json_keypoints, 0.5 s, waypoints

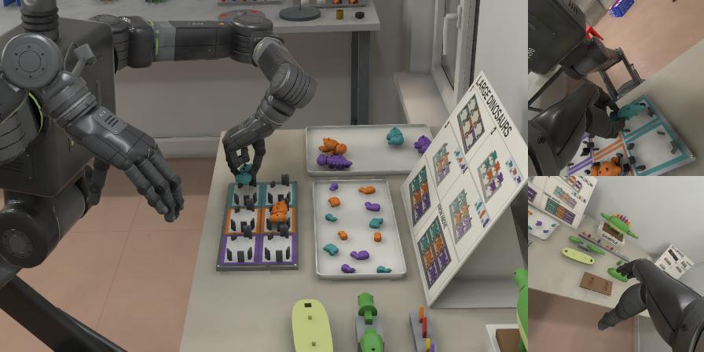R 357 -399 312, 0 0 -100, 100 0 0, 96, tips 15 -12 123, 21 106 124, 4 106 125, -13 107 122, -28 104 102. L 340 161 71, -1 0 -100, 98 18 0, 6, tips 15 -32 125, 16 -61 125, 7 -45 63, -10 -42 56, -22 -42 51. Base. Camera 779 -1266 827, -24 86 -46, 97 25 -4
{"right": {"points": [357.0, -399.4, 432.1, 298.8, -399.0, 312.2, 414.8, -399.0, 312.0], "thumb": [15.0, -12.0, 123.1], "index": [21.1, 105.6, 124.2], "middle": [4.0, 106.3, 125.3], "ring": [-12.5, 106.7, 121.6], "little": [-28.1, 104.4, 102.2]}, "left": {"points": [340.4, 160.2, 191.4, 352.8, 163.1, 71.3, 326.8, 158.2, 71.4], "thumb": [15.0, -31.5, 124.5], "index": [15.6, -61.1, 125.4], "middle": [6.8, -44.6, 63.1], "ring": [-9.7, -42.4, 56.0], "little": [-22.1, -42.0, 50.8]}, "base": [0.0, 0.0, 0.000]}

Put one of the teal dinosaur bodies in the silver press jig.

{"right": {"points": [357.1, -398.4, 432.1, 298.8, -398.0, 312.2, 414.8, -398.0, 312.0]}, "left": {"points": [339.0, 160.1, 186.5, 348.9, 162.3, 66.5, 329.2, 158.7, 66.5], "thumb": [16.1, -44.0, 120.5], "index": [17.2, -50.1, 122.1], "middle": [6.8, -44.6, 63.0], "ring": [-9.8, -42.2, 56.2], "little": [-21.6, -41.6, 51.1]}, "base": [0.0, -0.1, 0.000]}
